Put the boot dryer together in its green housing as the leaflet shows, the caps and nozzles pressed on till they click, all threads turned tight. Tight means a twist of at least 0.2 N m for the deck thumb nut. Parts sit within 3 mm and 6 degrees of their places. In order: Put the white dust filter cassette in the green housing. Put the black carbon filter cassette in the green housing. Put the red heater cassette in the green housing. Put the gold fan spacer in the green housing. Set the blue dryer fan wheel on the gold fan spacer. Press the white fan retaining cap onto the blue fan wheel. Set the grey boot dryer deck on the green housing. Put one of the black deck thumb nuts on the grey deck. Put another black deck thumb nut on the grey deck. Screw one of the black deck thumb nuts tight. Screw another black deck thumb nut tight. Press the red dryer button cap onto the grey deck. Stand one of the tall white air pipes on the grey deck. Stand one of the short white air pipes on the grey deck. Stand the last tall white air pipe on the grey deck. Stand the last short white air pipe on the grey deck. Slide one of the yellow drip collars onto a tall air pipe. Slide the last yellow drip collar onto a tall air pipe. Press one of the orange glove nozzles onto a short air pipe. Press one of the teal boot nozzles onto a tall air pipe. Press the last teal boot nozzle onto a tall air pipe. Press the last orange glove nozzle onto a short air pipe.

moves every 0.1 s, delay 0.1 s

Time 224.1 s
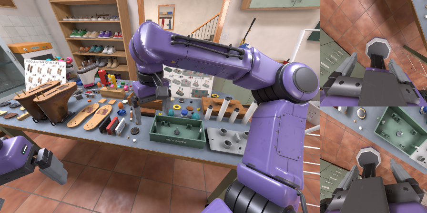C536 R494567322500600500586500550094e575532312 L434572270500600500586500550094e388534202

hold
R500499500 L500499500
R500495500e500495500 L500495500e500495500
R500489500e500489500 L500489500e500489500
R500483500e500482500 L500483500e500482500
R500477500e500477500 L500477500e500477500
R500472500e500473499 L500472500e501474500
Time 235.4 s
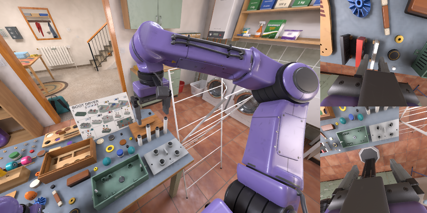C536 R494566322500600500586500550094e575532312 L378670270500600500585500552032e381549218

hold
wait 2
L501509500
L502519499
L503524499
L503523499
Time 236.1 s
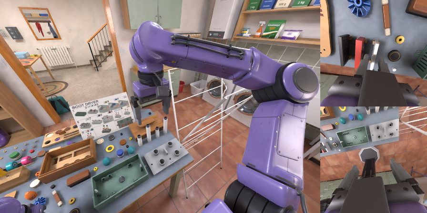C536 R494566322500600500586500550094e575532312 L378673270500600501585500552032e380550219

L501515500
hold
L500502500
L501500500500500500468
hold
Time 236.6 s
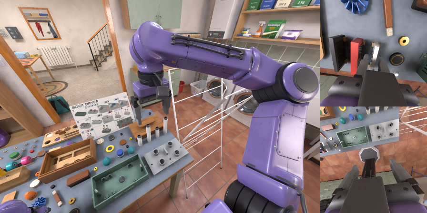C536 R494566322500600500586500550094e575532312 L378679269500600501585500552032e380554223

L500500500
hold
hold
hold
L500489499
L500477500e501488485
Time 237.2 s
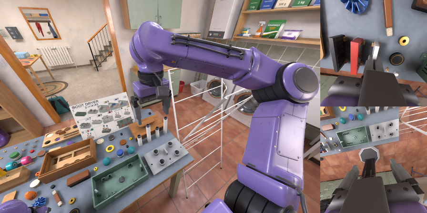C536 R494566322500600500586500550094e575532312 L378679269500600500585500552009e380553223

L501462501
L503452502
L510445506
L518444513e513471484
L528450522
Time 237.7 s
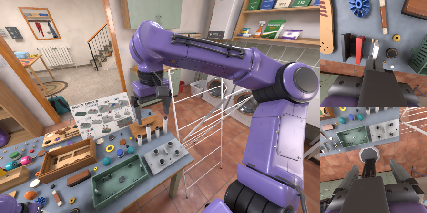C536 R494566322500600500586500550094e575532312 L379664270499600501585500552009e382545216

L537458530
L545470535
L549480539e521487534
L552490540e521494540
L553497541
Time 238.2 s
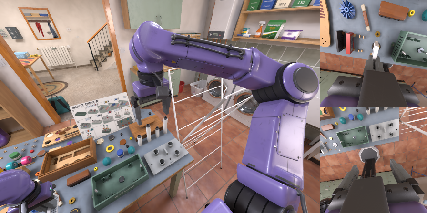C536 R494566322500600500586500550094e575532312 L396647284499600500585501552009e392535224

L553504541
L551511541
L548523538
L543533534e522524548
L533543526
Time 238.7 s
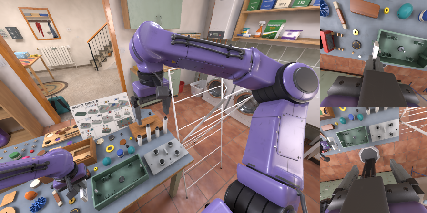C536 R494566322500600500586500550094e575532312 L417651300499600500585501552009e403538244

L523546518501501499500
L512540510
L505530505
L501518502
hold
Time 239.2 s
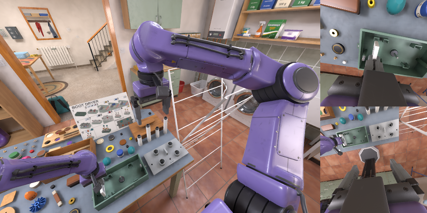C536 R494566322500600500586500550094e575532312 L425666306500600500586500551009e407547254

hold
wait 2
L500501500
L500503500
L500505501
L499507501
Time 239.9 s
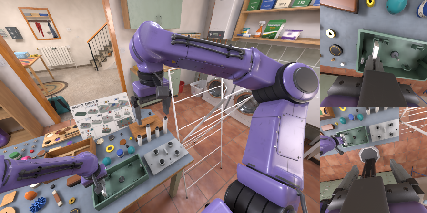C536 R494566322500600500586500550094e575532312 L425668306500600500586500551009e407549256

L499507501
L500507500
L500507500
L501507499
L500507499
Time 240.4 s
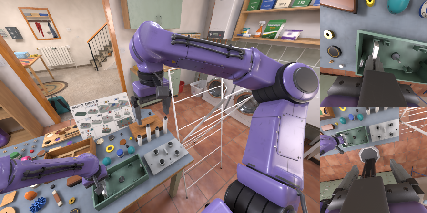C536 R494566322500600500586500550094e575532312 L425671306500600500586500551009e408551257

L500507500
L500507500
L500507500
L500508500
L500508500
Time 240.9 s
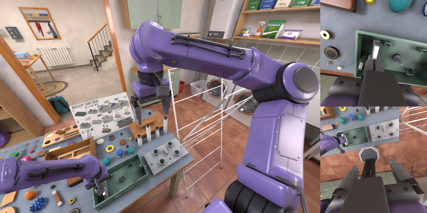C536 R494566322500600500586500550094e575532312 L425674306500600500586500551009e408552258

L500507500
L500506500
L500505500
hold
hold
